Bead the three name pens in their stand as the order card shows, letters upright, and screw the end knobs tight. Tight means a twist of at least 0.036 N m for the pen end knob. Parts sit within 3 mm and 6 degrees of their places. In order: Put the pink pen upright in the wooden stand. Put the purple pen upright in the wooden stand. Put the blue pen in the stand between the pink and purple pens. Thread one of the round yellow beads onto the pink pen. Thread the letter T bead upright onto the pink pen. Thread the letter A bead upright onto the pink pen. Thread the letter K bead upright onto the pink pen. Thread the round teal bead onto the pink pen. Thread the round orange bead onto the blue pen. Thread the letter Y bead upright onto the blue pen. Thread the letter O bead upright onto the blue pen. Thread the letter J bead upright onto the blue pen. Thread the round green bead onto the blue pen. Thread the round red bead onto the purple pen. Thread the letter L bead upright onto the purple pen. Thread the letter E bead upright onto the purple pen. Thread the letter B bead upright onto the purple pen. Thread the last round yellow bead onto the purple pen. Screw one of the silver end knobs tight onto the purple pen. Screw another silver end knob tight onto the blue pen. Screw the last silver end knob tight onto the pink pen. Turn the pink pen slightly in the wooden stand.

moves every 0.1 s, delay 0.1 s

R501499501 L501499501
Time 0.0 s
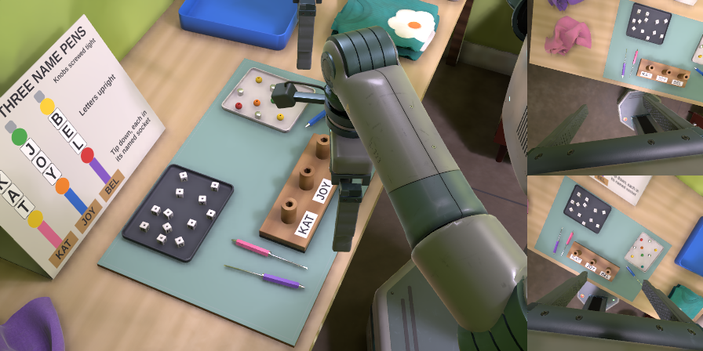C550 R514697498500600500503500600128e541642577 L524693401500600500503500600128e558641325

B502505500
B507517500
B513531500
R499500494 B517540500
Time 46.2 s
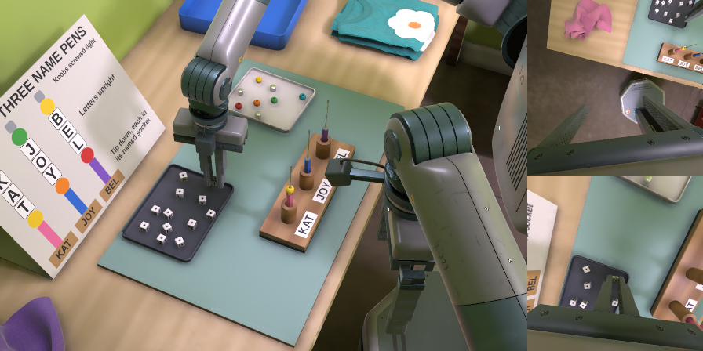C550 R473759469500600500599500486014e516657536 L538693371500600500503500600128e567646294

R539428479500441500500
R546432476500440499500
R550436473501439499500e510471496
R554442471501436499500e508474492
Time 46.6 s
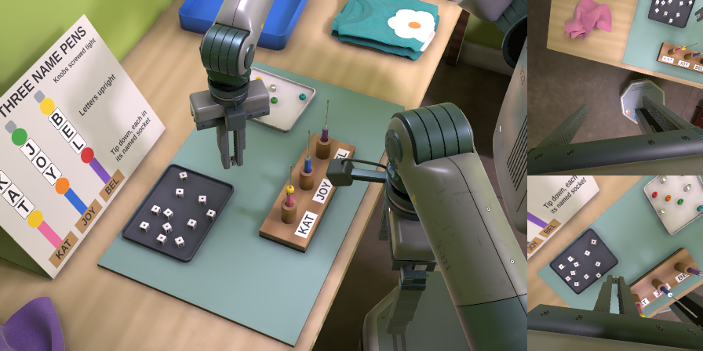C550 R485737462499600500588501547014e520645537 L538693371500600500503500600128e567646294

R556450469501437499500e505479489
R553463471500450499500e503483487
R546477475500468499500
R531488484
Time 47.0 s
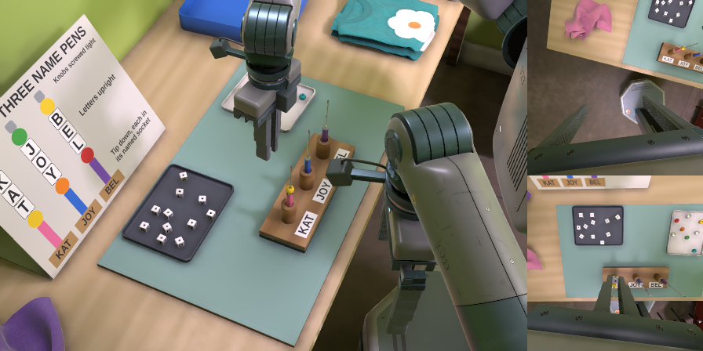C550 R501722453499600500544500590014e522638533 L538693371500600500503500600128e567646294

R518495492
hold
hold
hold
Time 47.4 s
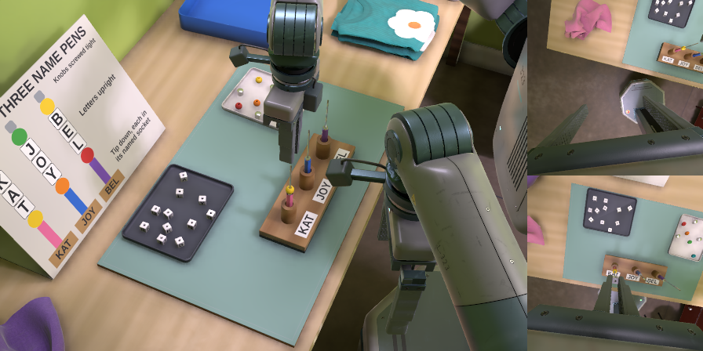C550 R507720449500600500536500593014e522637532 L538693371500600500503500600128e567646294

hold
hold
R503506499
R505511498
R506514499
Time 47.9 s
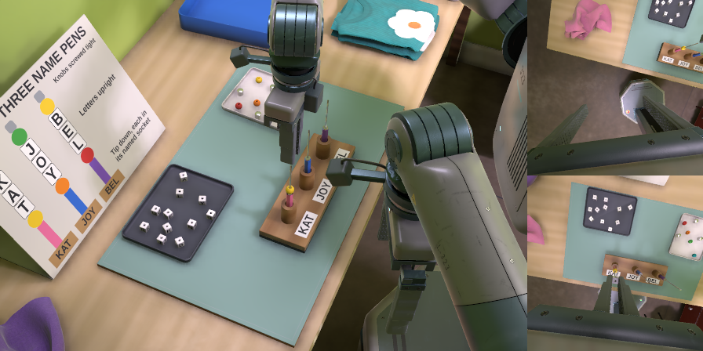C550 R508722449500600500536500593014e522638531 L538693371500600500503500600128e567646294

R504513500
R503514501
R502518501
R501530501
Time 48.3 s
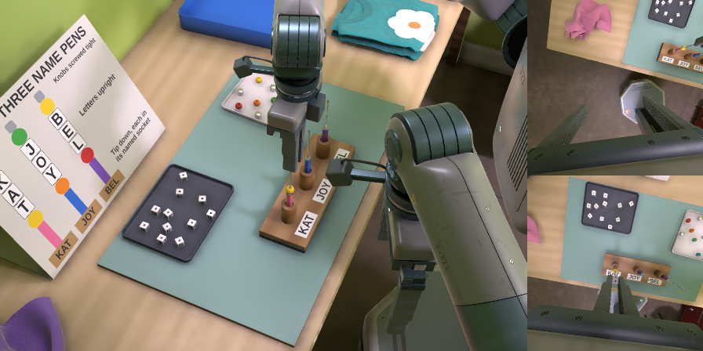C550 R509727449500600500536500593014e520641531 L538693371500600500503500600128e567646294

R501541501e490522496
R501541501
R501532500
R501518501
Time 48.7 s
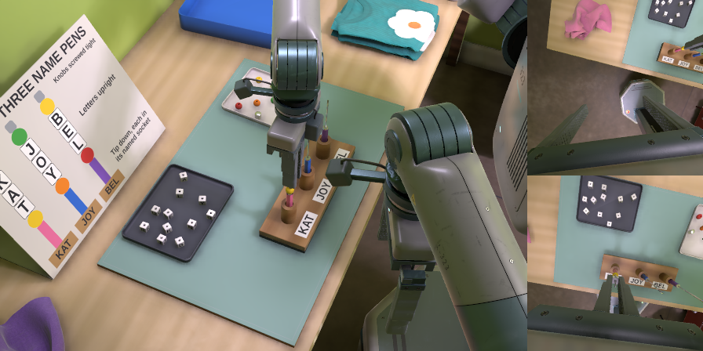C550 R509738449500600500536500593014e518646530 L538693371500600500503500600128e567646294

hold
hold
hold
R501500501
hold
